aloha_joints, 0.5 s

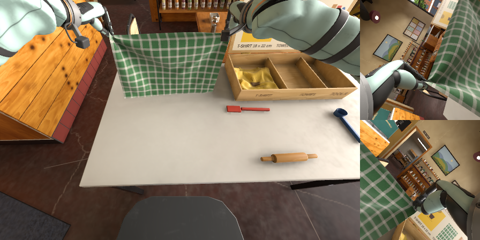R joints 87 62 -54 108 61 -83 88, 645 -151 1067, 48 1 -88, 87 11 48, 0, tips 11 33 104, 17 36 103, 4 41 106. L joints 72 70 -37 105 75 -65 40, 642 224 1066, 48 1 -88, -77 47 -42, 0, tips 13 -33 106, 18 -42 105, 3 -39 106. Torso joints 180. Base. Head 0 46. Camera 179 0 1282, 53 0 -85, 0 -100 0
[1.265, 1.227, -0.646, 1.834, 1.303, -1.128, 0.690, 0.00, 0.013, -0.033, 0.106, 0.018, -0.042, 0.105, 0.003, -0.039, 0.106, 1.523, 1.078, -0.948, 1.892, 1.062, -1.455, 1.528, 0.00, 0.011, 0.033, 0.104, 0.017, 0.036, 0.103, 0.004, 0.041, 0.106, 0.180, 0.000, 0.000, 0.000, -0.001, 0.800]

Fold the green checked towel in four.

[1.261, 1.235, -0.645, 1.845, 1.307, -1.131, 0.697, 0.00, 0.014, -0.053, 0.099, 0.017, -0.030, 0.101, 0.004, -0.033, 0.103, 1.520, 1.082, -0.949, 1.904, 1.067, -1.463, 1.536, 0.00, 0.014, 0.047, 0.099, 0.016, 0.031, 0.101, 0.004, 0.034, 0.103, 0.180, 0.000, 0.000, 0.000, -0.001, 0.800]
